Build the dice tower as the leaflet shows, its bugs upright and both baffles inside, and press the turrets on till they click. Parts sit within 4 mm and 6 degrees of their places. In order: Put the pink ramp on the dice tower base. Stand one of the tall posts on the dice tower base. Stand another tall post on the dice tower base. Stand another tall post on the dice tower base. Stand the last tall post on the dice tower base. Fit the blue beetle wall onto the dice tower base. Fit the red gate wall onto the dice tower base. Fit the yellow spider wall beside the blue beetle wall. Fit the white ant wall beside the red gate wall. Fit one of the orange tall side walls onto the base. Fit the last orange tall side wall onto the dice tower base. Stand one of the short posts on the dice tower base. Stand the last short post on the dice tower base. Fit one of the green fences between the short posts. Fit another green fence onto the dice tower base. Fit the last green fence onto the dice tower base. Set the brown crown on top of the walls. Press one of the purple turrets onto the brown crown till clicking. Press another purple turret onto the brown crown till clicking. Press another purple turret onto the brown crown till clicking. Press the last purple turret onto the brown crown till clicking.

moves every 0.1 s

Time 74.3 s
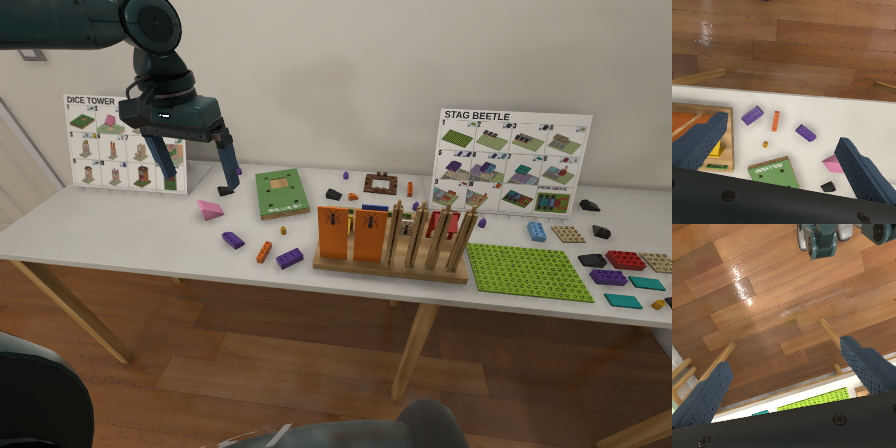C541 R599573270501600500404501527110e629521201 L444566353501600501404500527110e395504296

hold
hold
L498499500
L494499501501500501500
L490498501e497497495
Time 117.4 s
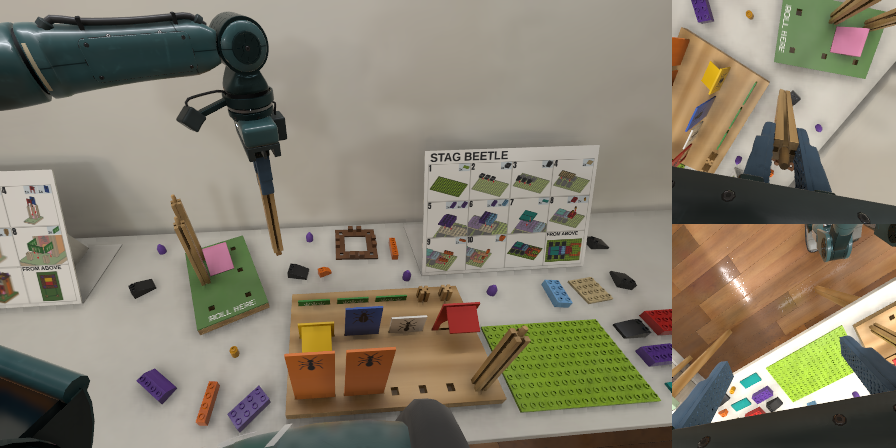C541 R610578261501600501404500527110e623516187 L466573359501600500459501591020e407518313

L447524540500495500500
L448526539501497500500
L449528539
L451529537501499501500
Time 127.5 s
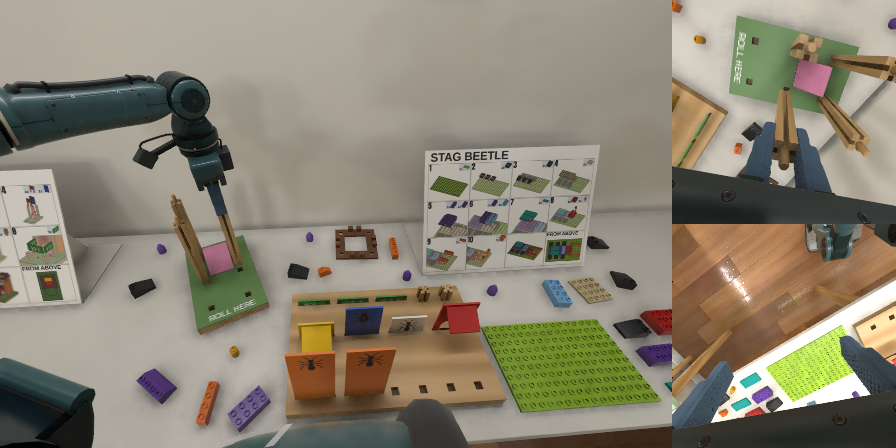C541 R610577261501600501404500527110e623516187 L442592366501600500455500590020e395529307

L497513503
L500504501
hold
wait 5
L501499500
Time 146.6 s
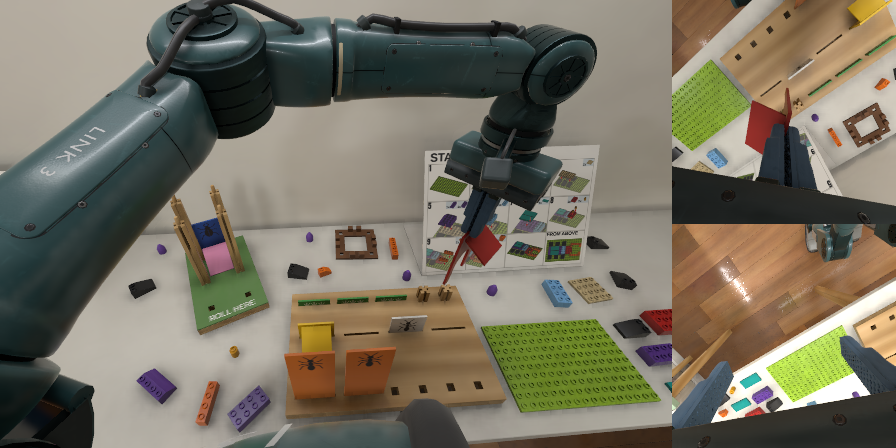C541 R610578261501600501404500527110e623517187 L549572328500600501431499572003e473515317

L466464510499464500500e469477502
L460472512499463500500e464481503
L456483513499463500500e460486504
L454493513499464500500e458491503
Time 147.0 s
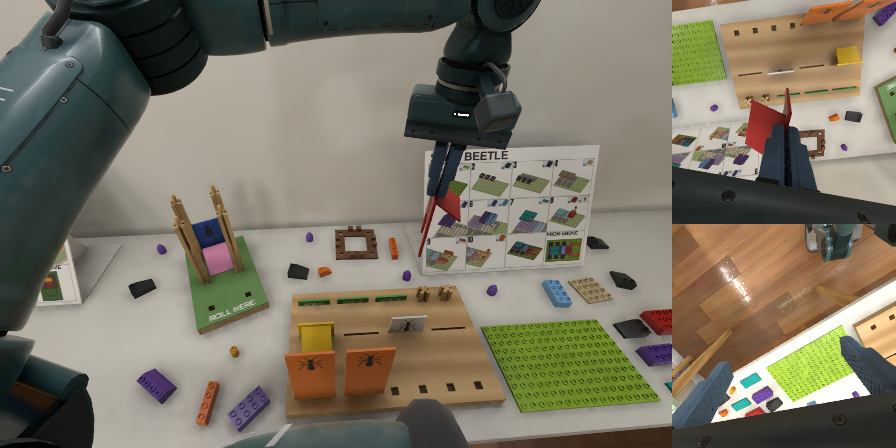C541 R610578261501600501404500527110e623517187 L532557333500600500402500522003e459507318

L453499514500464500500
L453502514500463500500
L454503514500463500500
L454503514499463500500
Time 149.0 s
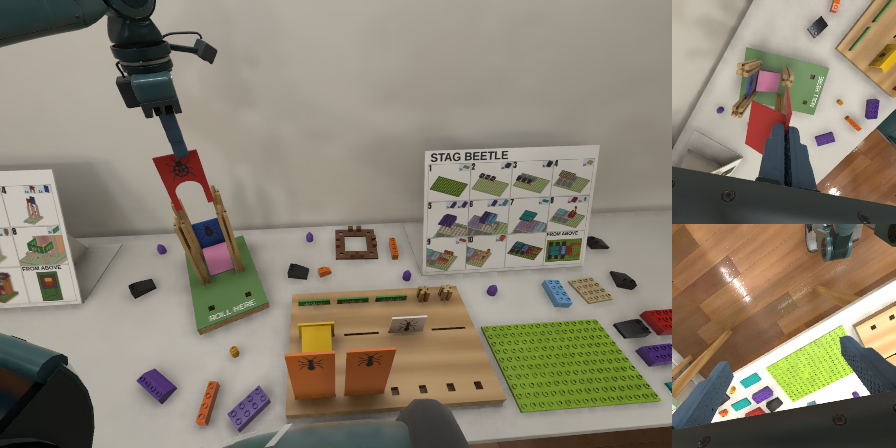C541 R610578261501600501404500527110e623517187 L434559363501600500545500411003e393513300

hold
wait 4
L501500500
hold
hold
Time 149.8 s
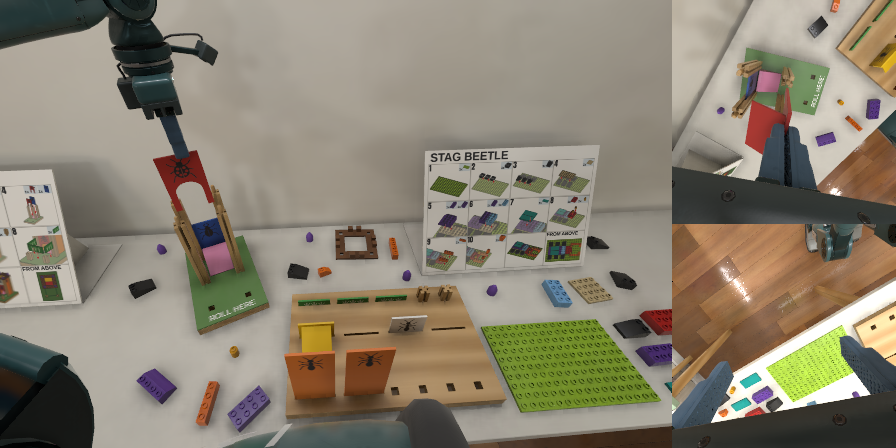C541 R610578261501600501404500527110e623517187 L435559363501600501545500410003e393513300

hold
L500506500e499499498
L500512500
L500516500
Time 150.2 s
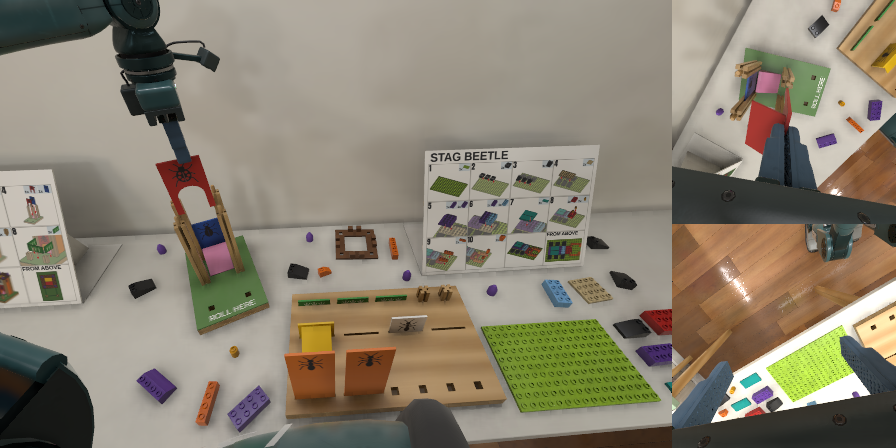C541 R610578261501600501404500527110e623517187 L435561363501600501544500410003e393513300

L500516500
L500515500
L500512500
L500508499
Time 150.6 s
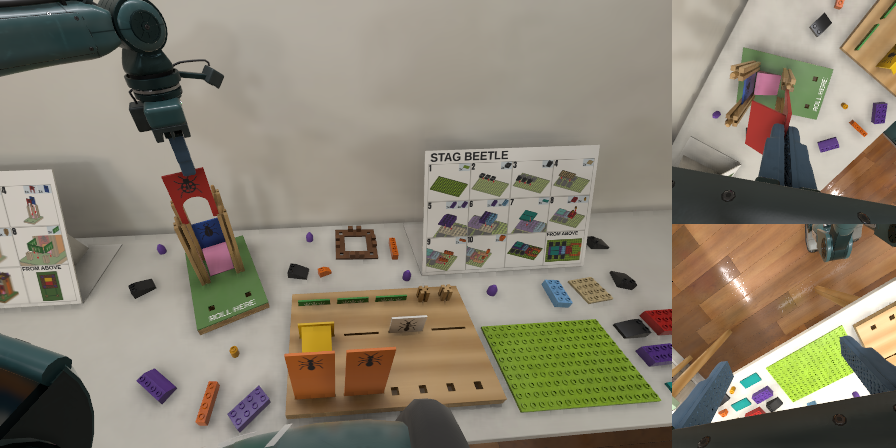C541 R610577261501600501404500527110e623517187 L435568363501600501545500410003e393516300

hold
hold
hold
L500520501
L500540501
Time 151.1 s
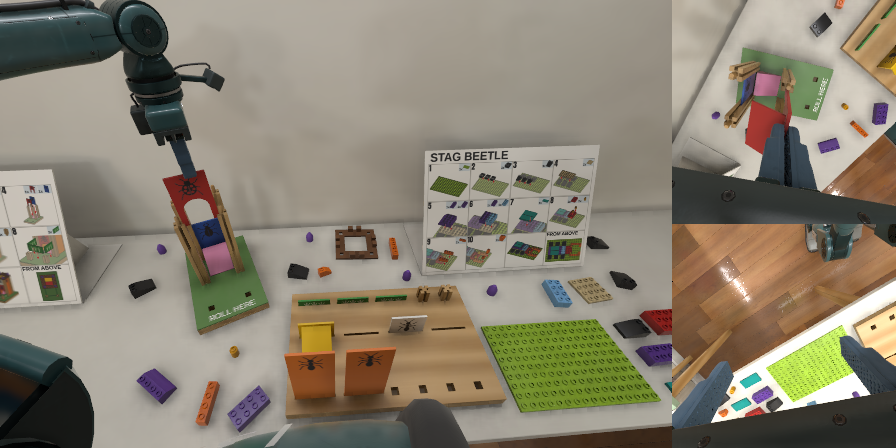C541 R610577261501600501404500527110e623517187 L435569363501600501545500410003e392517301

L500552500
L500550500
L500550499
L500550500
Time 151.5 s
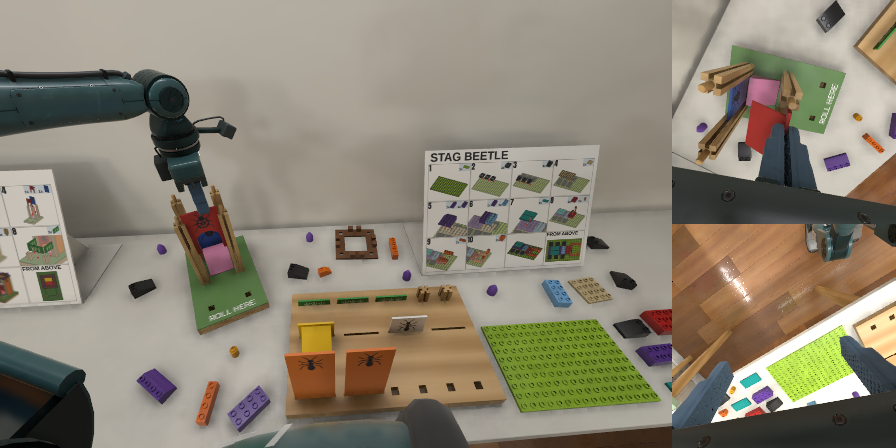C541 R610577261501600501404500527110e623517187 L435592363501600500545500411003e392524303

L501550500e501522506
L501547500
L500533500
L500517500500500500513
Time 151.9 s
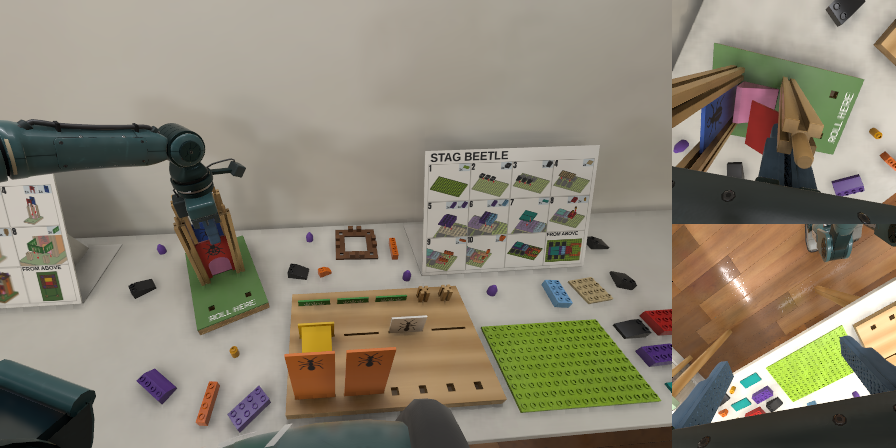C541 R610578261501600501404500527110e623517187 L435610363501600500545500411003e393532305

hold
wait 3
L500500500
hold
hold
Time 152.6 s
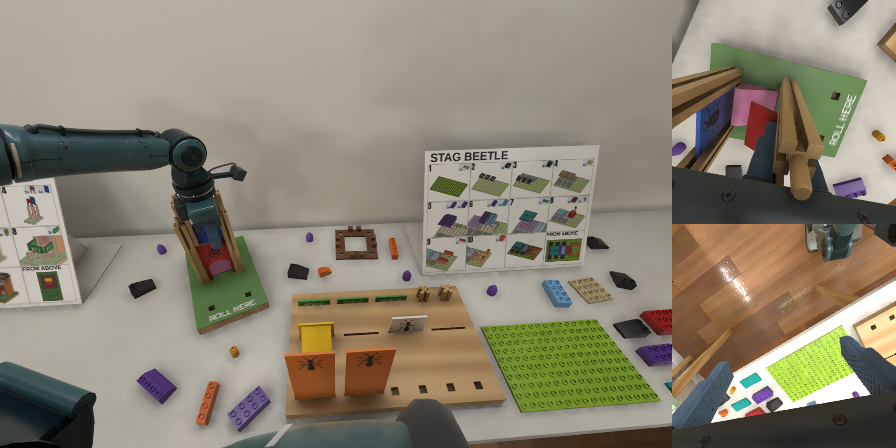C541 R610578261501600501404500527110e623517187 L435612363501600500545500411016e393532306

L500491500
L500478500
L500460500
L501447499500503500500
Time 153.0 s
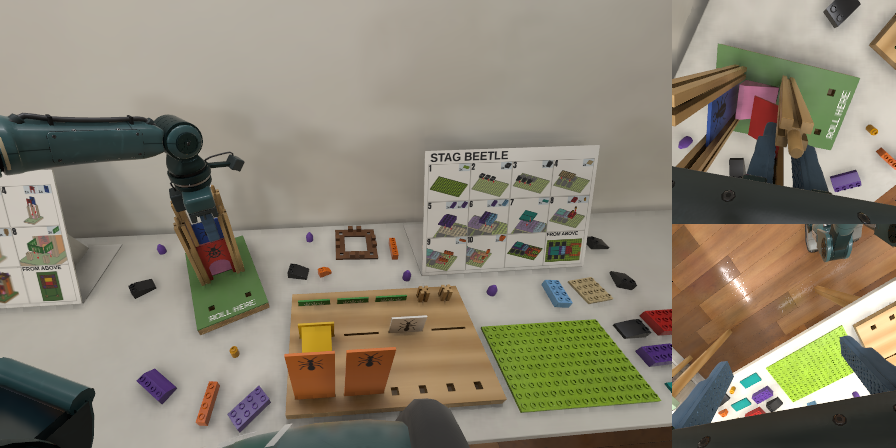C541 R610578261501600501404500527110e623517187 L435606363501600500545500411016e392530304

L503438499500514499500
L505437497500526500500e499481494
L508442494500533500500e502479496
L512449491499535500500e504483499
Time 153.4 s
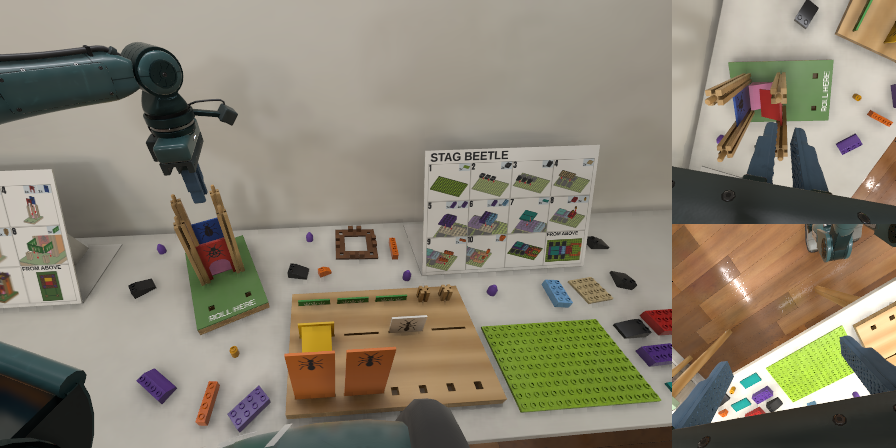C541 R610577261501600501404500527110e623517187 L437578362501600501515501401016e391523301

L517457488499535500500e505487501
L522466484500535501500e506488502
L529482480500535501500e507491503
L532496477499535500500
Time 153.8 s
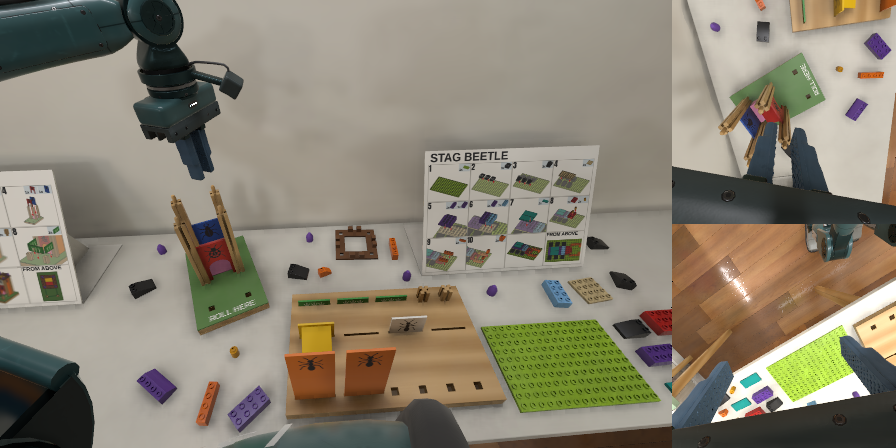C541 R610578261501600501404500527110e623517187 L446564355500600501465501406016e393518302

L533505476499535500500
L533507477500535500500
L532507477500535500500
L532505477499535500500e512495509
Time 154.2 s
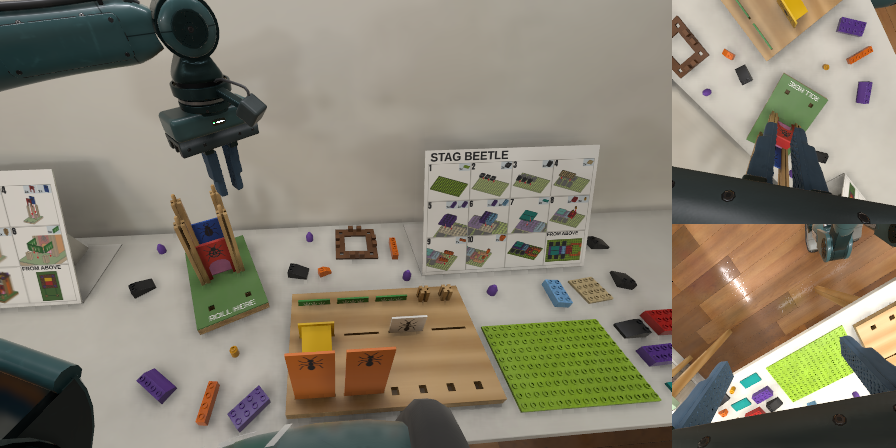C541 R610577261501600501404500527110e623517187 L459566345500600501423500436016e396517305

L532503477499535500500e514493509
L531501478500535500500
L531500478500535500500
L531499477500535500500
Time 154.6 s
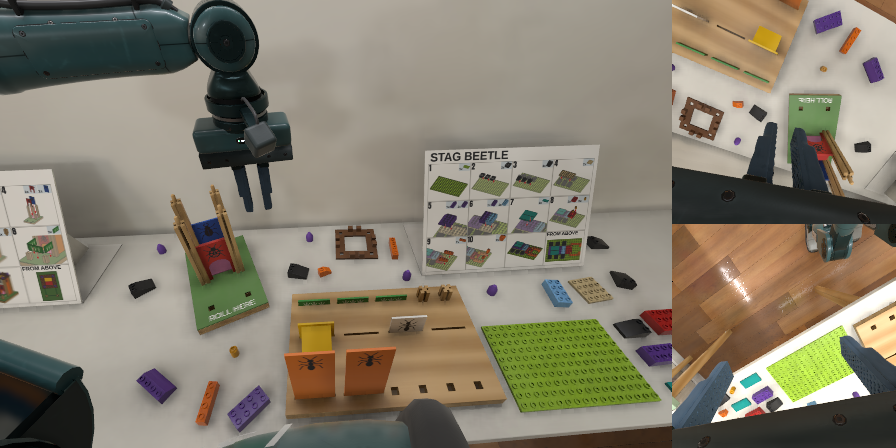C541 R610577261501600501404500527110e623517187 L471567337499600501403499475016e403515309

L531503477499535500500
L530508478499535500500e521497512
L526518481500534500500e519500511
L522527484500535500500
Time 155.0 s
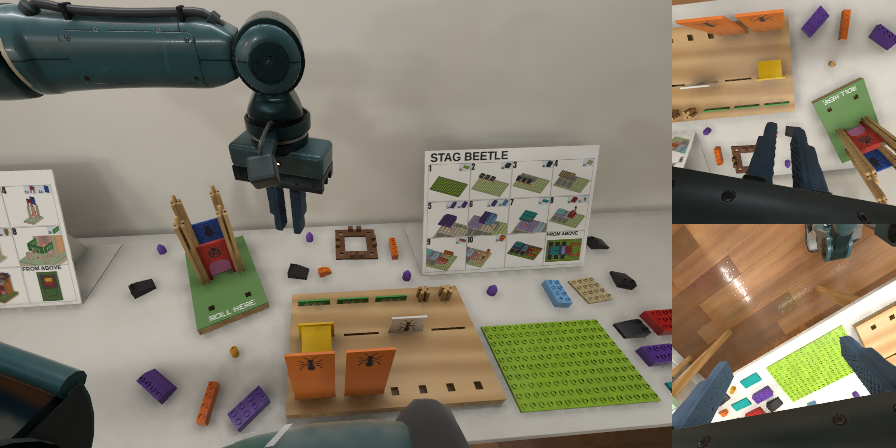C541 R610578261501600501404501527110e623517187 L484569328499600501403499526016e411514314

L516535489500535500500
L511540492500535500500
L506543495500535500500
L504545497500535499500e505521507
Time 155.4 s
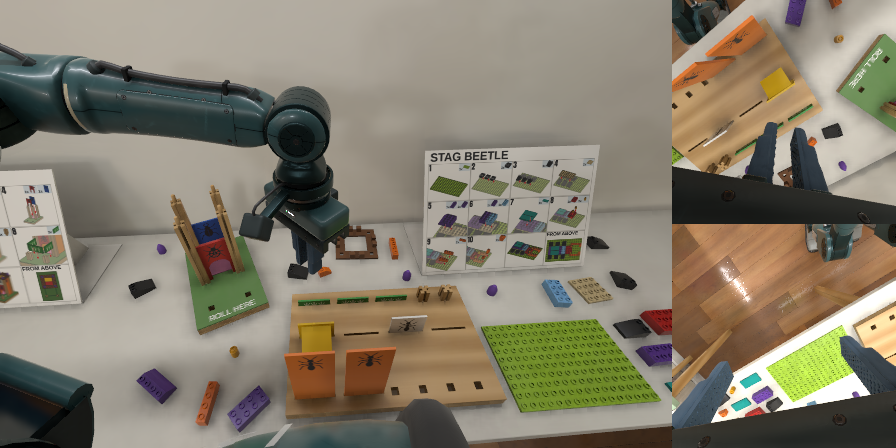C541 R610577261501600501404500527110e623517187 L490586323499600502432498574016e416522319

L502548499500535499500e505521506
L501552499500535500500
L500555500501534500500
L500555500501530500500
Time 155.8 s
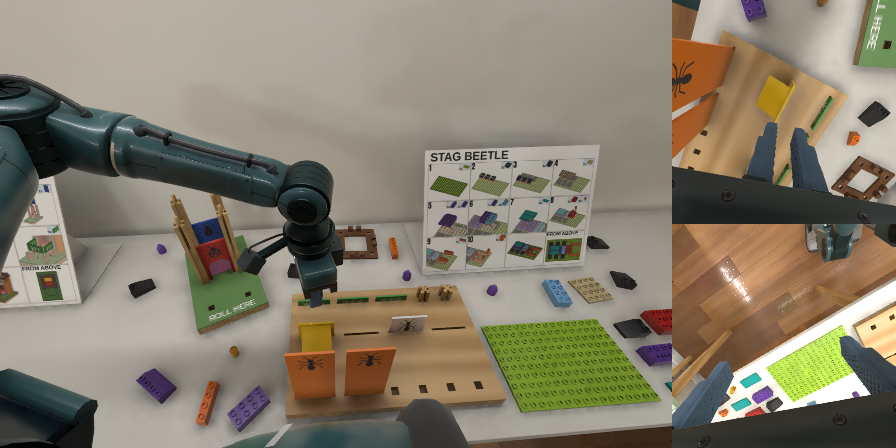C541 R610577261501600501404500527110e623517187 L491607323500600502476498597016e418532321

L500545500500520500500
L500530500
L500514501
hold
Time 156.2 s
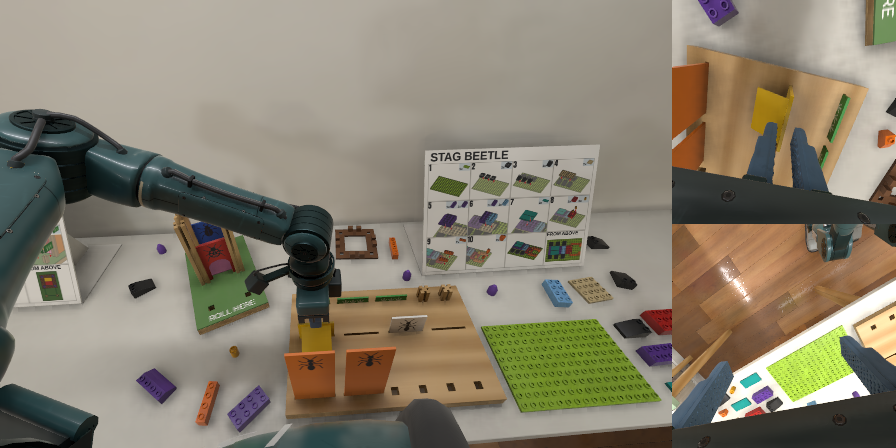C541 R610577261501600501404500527110e623517187 L491621323500600502493498600016e420539322

L500500500
hold
L500501500
L500506500e502500501
L500512500e503503501
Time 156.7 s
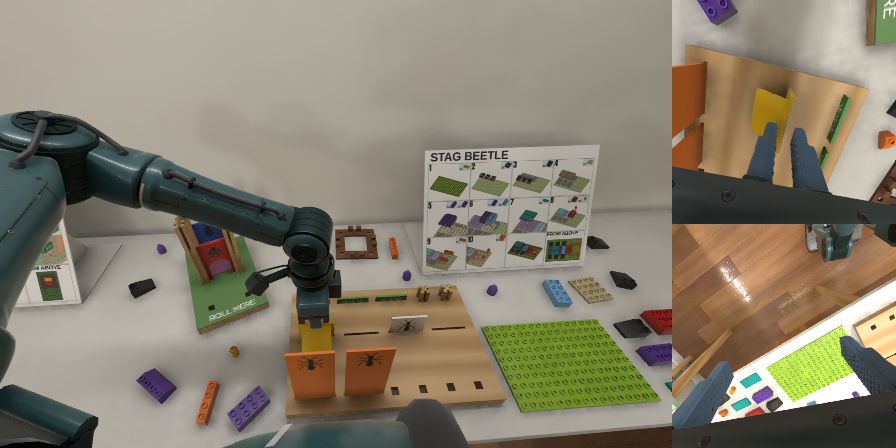C541 R610577261501600501404500527110e623517187 L491623323500600502493498600016e421540323

L500512500e503504501
L500509500
L500505501
hold
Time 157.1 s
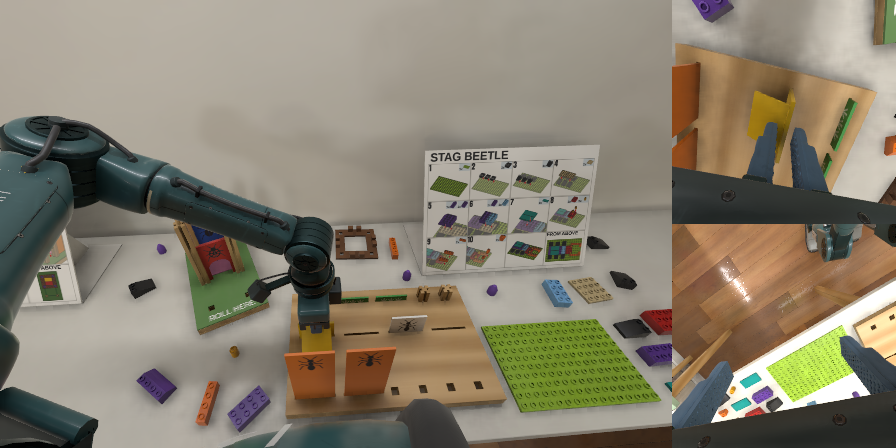C541 R610577261501600501404500527110e623517187 L491626323500600503493498600016e422541323

L500500500
L500499499500501500484
hold
L500500500
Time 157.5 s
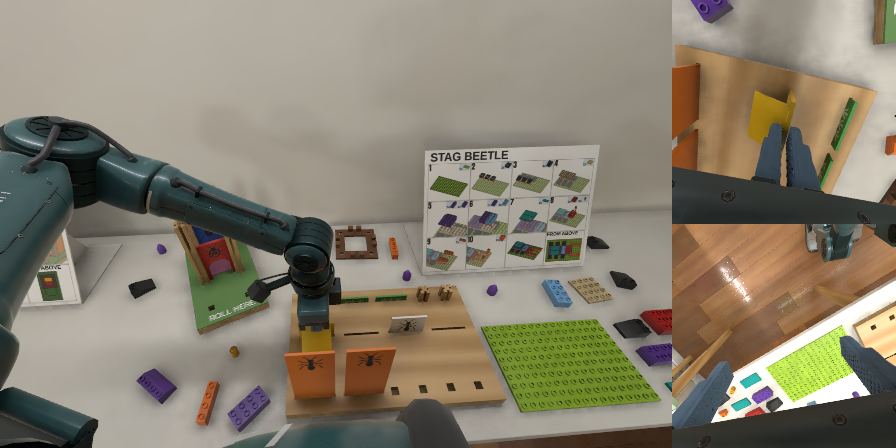C541 R610577261501600501404500527110e623517187 L491626323500600503494497600004e422541323

hold
hold
hold
L500491500
L499478500
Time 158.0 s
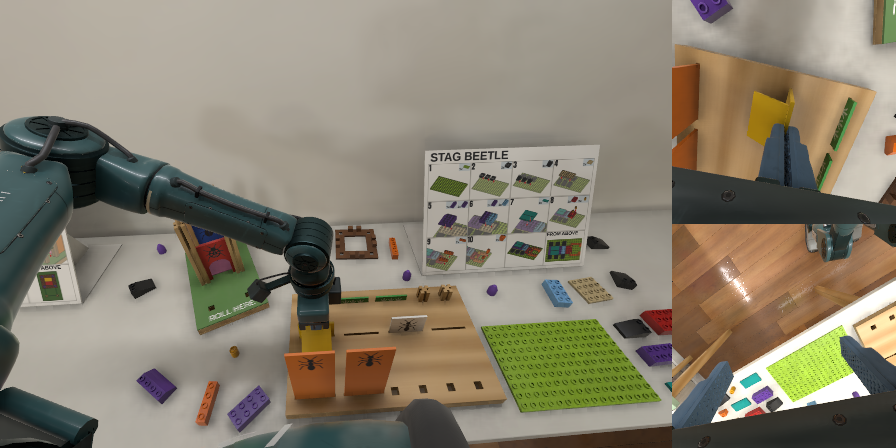C541 R610577261501600501404500527110e623517187 L491626323500600503494497600003e422541323

L496459504500499500500
L491447508500497500500
L482443516500495500500e474471487
L473445523499494500500e470474483
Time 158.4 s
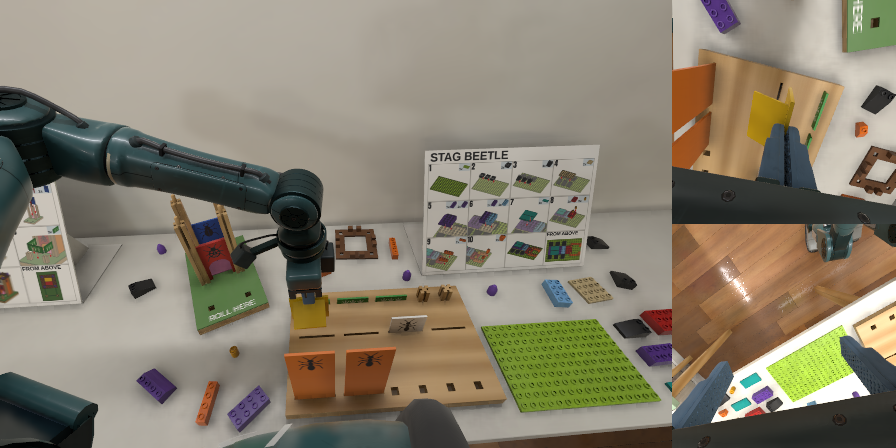C541 R610577261501600501404500527110e623517187 L487606326501600503490497599003e414531319

L466450529499492500500
L462454532499491500500
L460459534499490500500
L459461536499490501500
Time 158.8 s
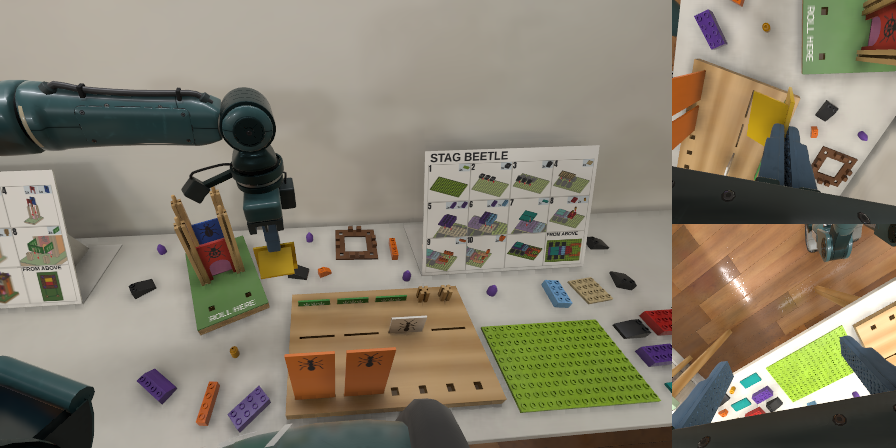C541 R610578261501600501404500527110e623517187 L472586339501600501478499598003e401525311

L457464537499490501500
L455467538499490501500e488493488
L454470539500490500500e492493491
L453473540500491500500e496494495
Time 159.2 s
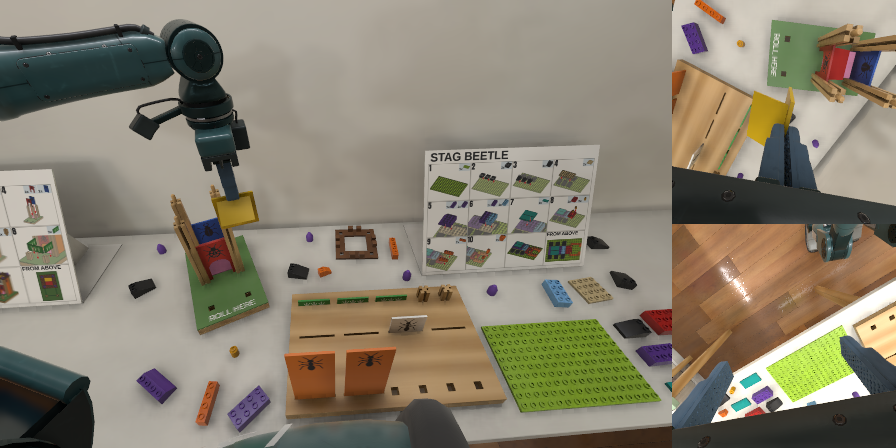C541 R610577261501600501404500527110e623517187 L453572355501600500464501593003e396523306

L451478541500492500500e500496499
L450484543500493501500e504497502
L450492543e509498507
L454500539
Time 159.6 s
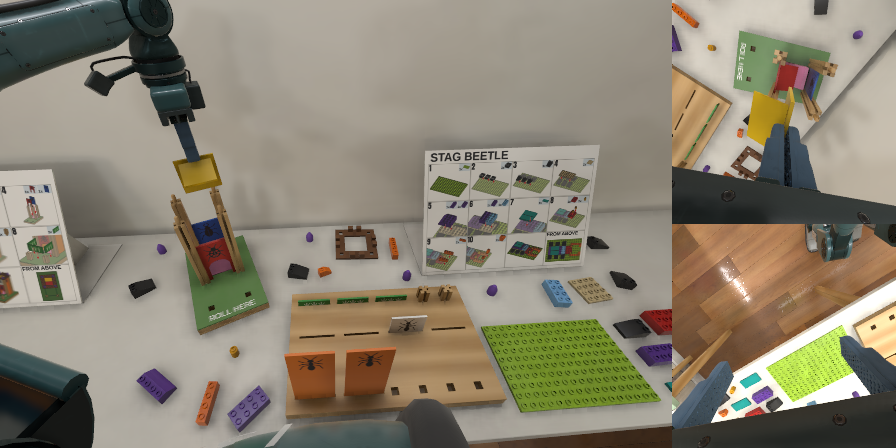C541 R610577261501600501404500527110e623517187 L433564372502600499456502590003e397521307

L468510527
L483516516
L494513507501500501500
hold
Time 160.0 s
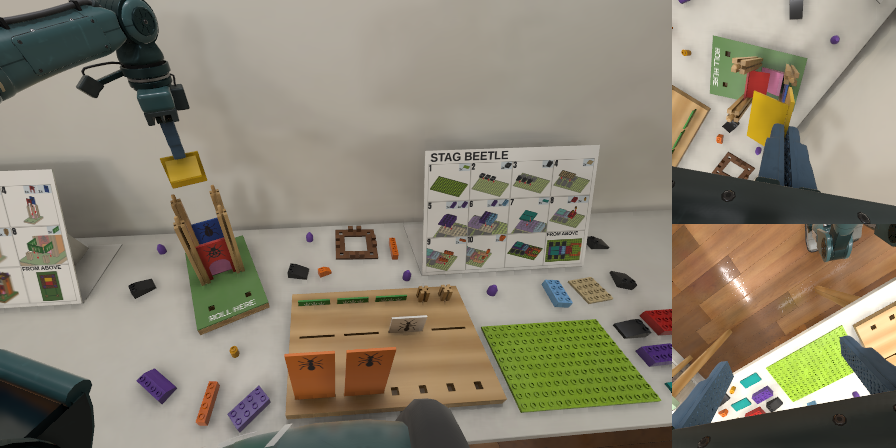C541 R610577261501600501404500527110e623517187 L424569380501600499456501590003e399523309

hold
hold
hold
L500506500
L500512499
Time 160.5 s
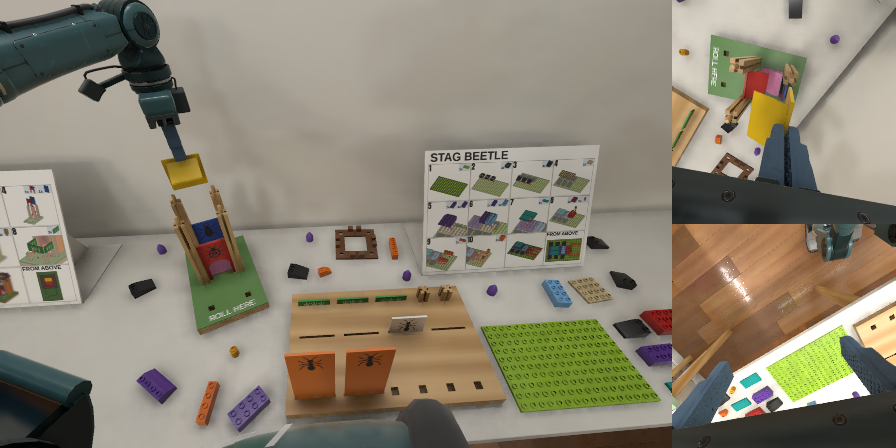C541 R610578261501600501404500527110e623517187 L423571380501600500456501590003e399524309

L500516499
L500516500
L500515500
L500513500
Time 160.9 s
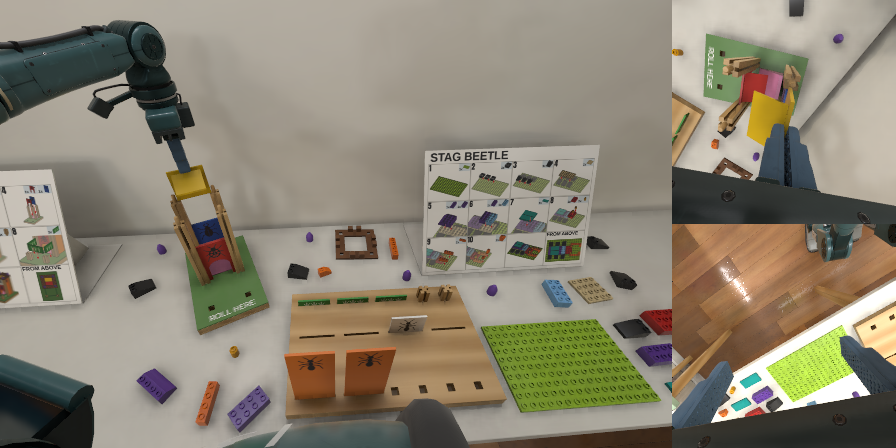C541 R610578261501600501404500527110e623517187 L424576380501600500456501590003e398526309

L500508500
hold
hold
hold
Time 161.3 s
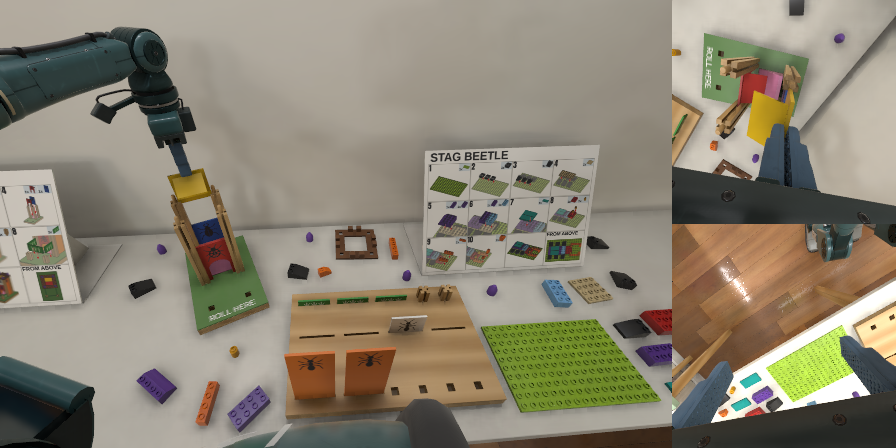C541 R610578261501600501404500527110e623517187 L423578380501600500456501590003e398527309

L500514500
L500527500
L499535500e499510501
L500533500e500509502
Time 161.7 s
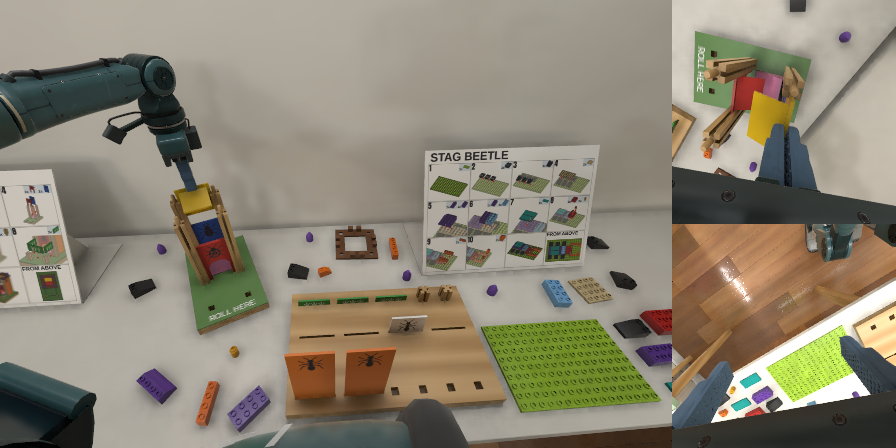C541 R610577261501600501404500527110e623517187 L423589380501600500455501590003e398530309

L501524500e500505500
L500513500500500500513e500504500
L500504500
hold
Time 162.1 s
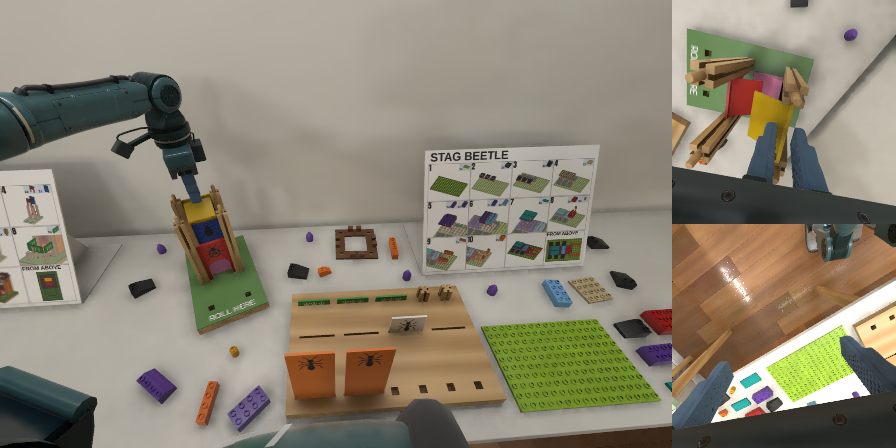C541 R610577261501600501404500527110e623517187 L424594380501600500456501590016e398532310

hold
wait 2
L500491500
L502481499
L513472494500501500500
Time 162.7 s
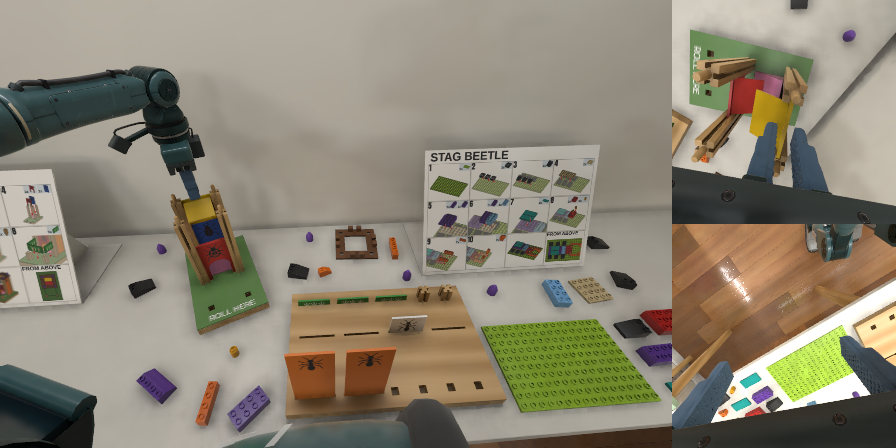C541 R610577261501600501404500527110e623517187 L424591380501600500455501590016e398531309

L526469487500503500500
L542477480500505500500
L553490474500505500500e504490501
L559500471500506500500
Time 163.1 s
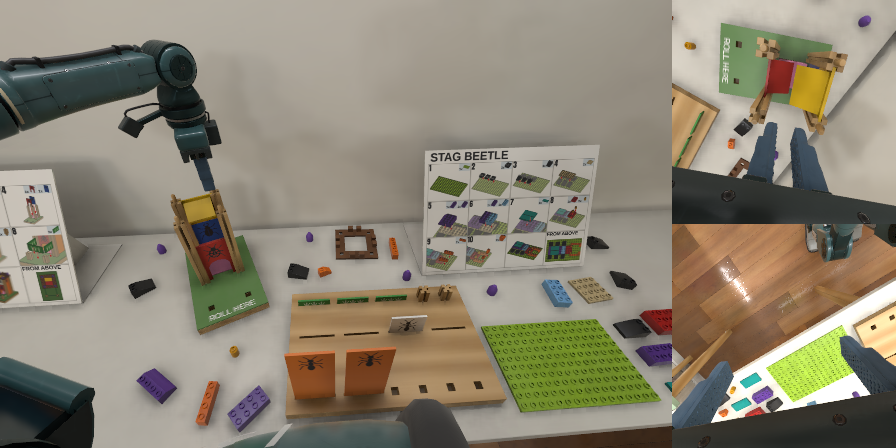C541 R610577261501600501404501527110e623517187 L439582372501600500461500592016e398527309

L558506471500507500500
L559510471500507499500
L557513472500507499500e521498514
L557515472500507500500e526498516
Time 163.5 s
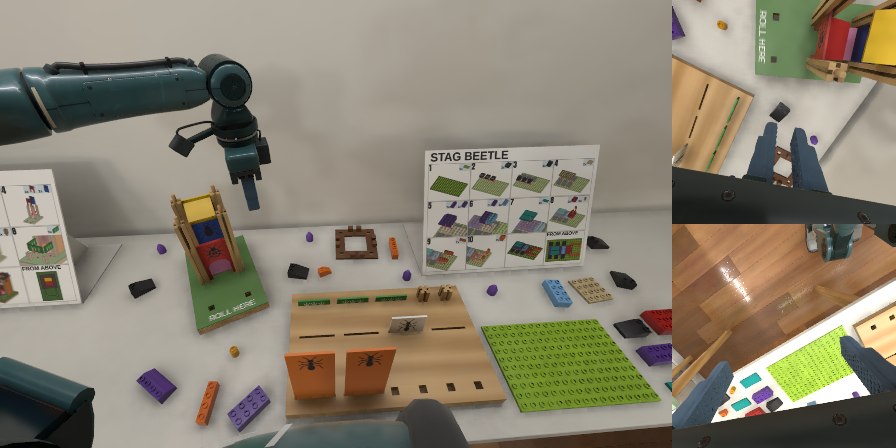C541 R610577261501600501404501527110e623517187 L463585360501600501470500595016e404526313

L557517472500508500500e530500517
L557519473500507499500e532504517
L557520473500507499500e537503517
L556522474500507500500e540505516
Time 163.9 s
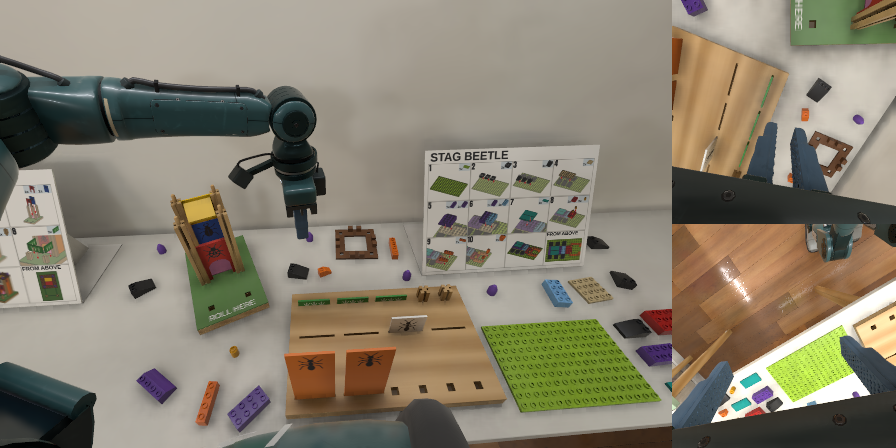C541 R610577261501600501404501527110e623517187 L487593348501600501480499598016e418527320

L555524474500507500500e545508515
L554526476500507499500e545511512
L554528476500506499500e550514510
L553529476500505500500e550515506
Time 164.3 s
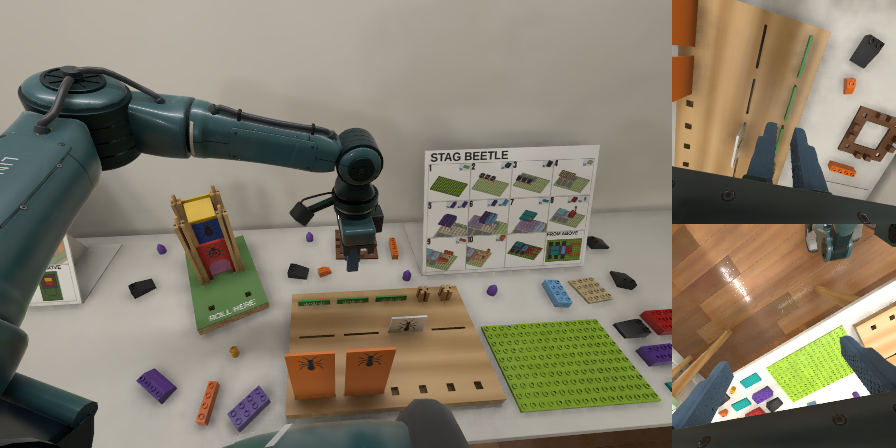C541 R610578261501600501404501527110e623517187 L510604338501600500489500599016e438531326

L553530475500504500500e551517502
Re500501500 L549532477500503499500e550521499
L545531480
L532526485
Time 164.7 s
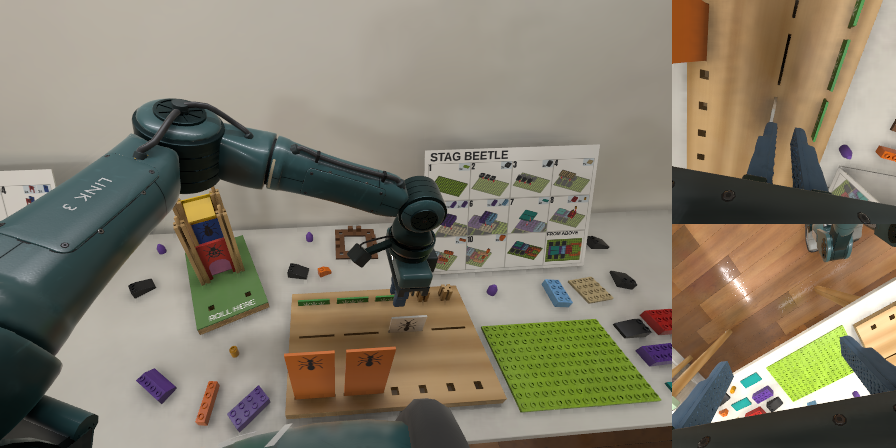C541 R610577261501600501404501527110e623516187 L528615329501600500494500600016e459539326

L518521492
L507511498
L502504500
hold
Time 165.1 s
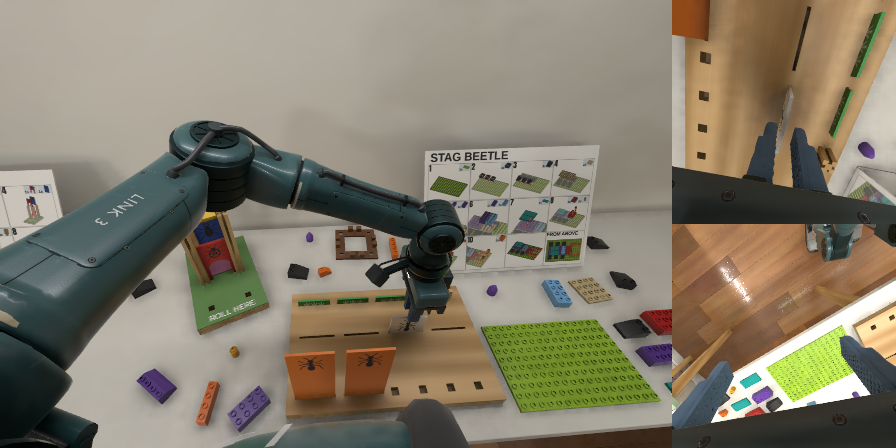C541 R610578261501600501404500527110e623517187 L536622326501600500493500600016e464543324

hold
L500509500
L500518500
L500519500
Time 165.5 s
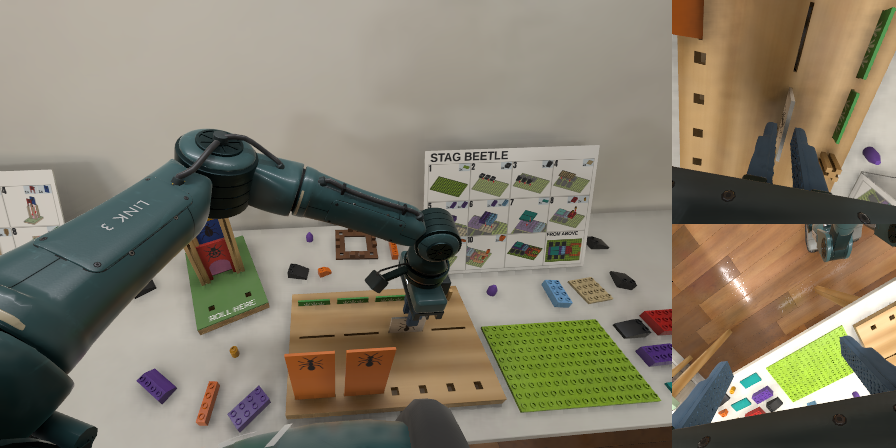C541 R610578261501600501404500527110e623517187 L536627326501600500493500600016e464545324

L499512500
L499506500
L500502501
hold
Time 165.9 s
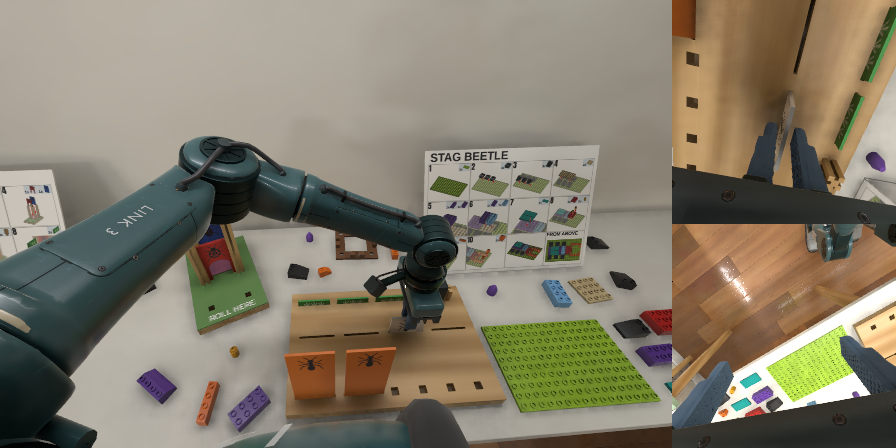C541 R610578261501600501404500527110e623517187 L536629326501600500493500600016e465547324

L500500500500500500484
hold
hold
hold
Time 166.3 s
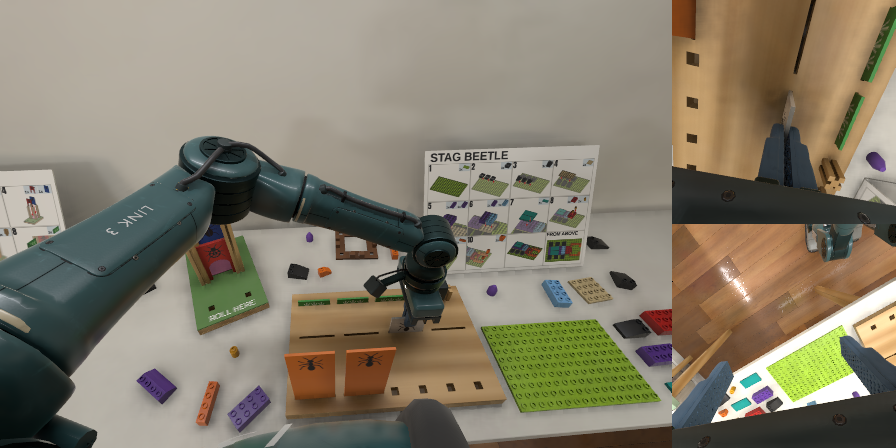C541 R610578261501600501404500527110e623517187 L535629326501600500493500600003e465547324

hold
hold
L500490500
L500478500e497485502
L496461502500499500500e492473504
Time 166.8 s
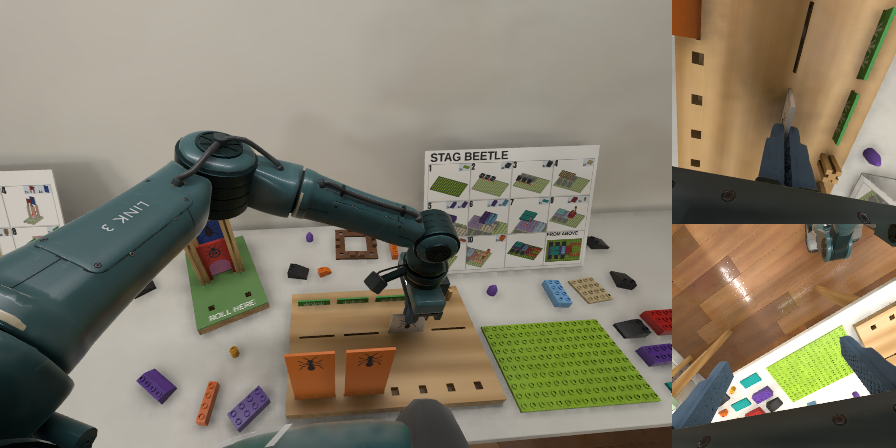C541 R610577261501600501404500527110e623517187 L536625326502600500493500600003e464545324

L488449504500498501500
L473447509500495501500
L459454514499494500500
L449463518499493500500
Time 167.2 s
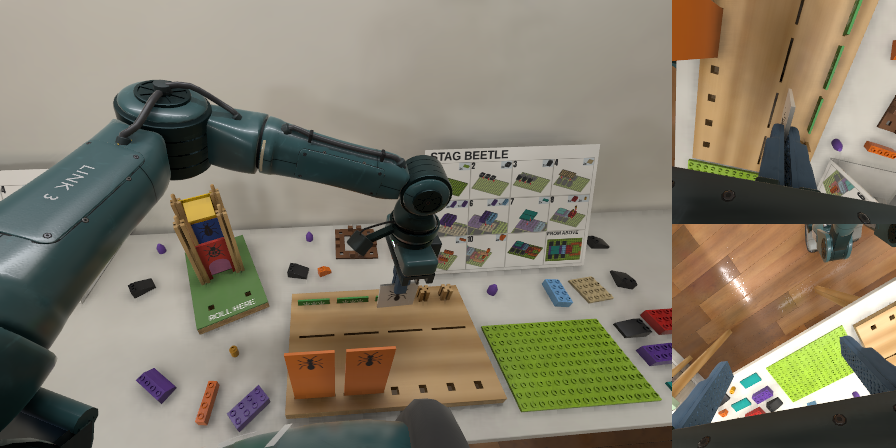C541 R610577261501600501404500527110e623517187 L525604330502600501488499599003e452532326

L443469520499492500500e443480497
L441474520500491501500
L439477521500490501500
L439479521500490500500
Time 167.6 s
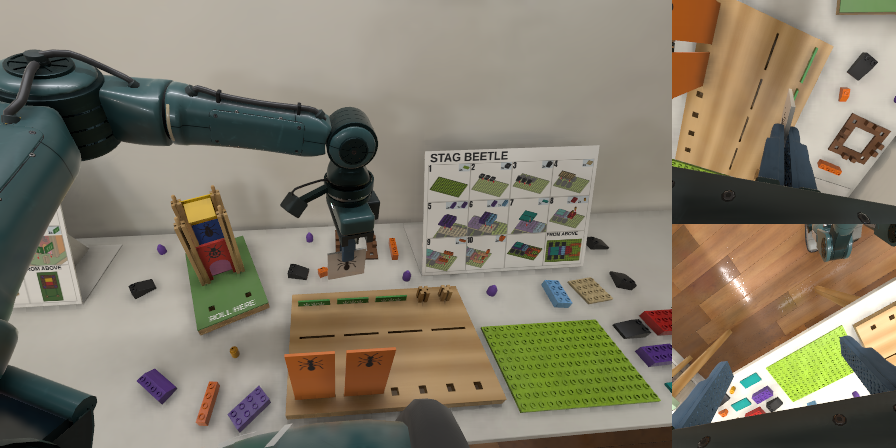C541 R610578261501600501404500527110e623517187 L501593338501600501476500597003e428526323

L439478521500490500500e448493481
L439478521499491500500e454493479
L440478521499492501500
L440478521500492501500
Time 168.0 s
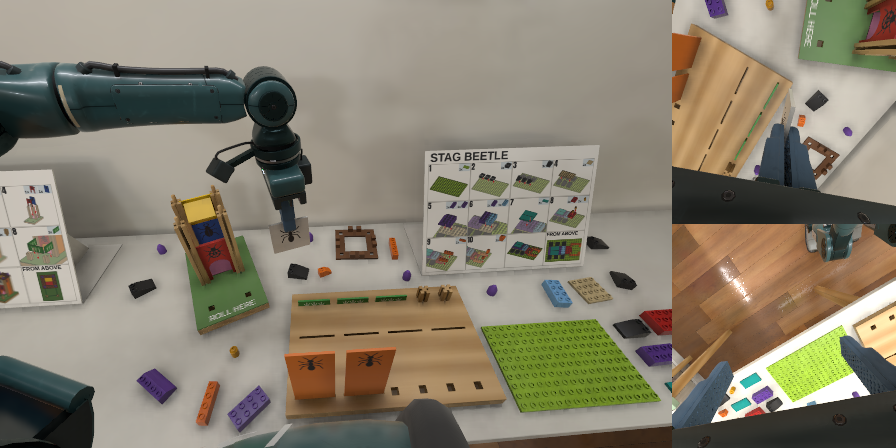C541 R610578261501600501404500527110e623517187 L476584347502600500463500593003e407524315

L440478520500493501500
L440478520500494500500
L440478521e474500478
L440481521e479501481
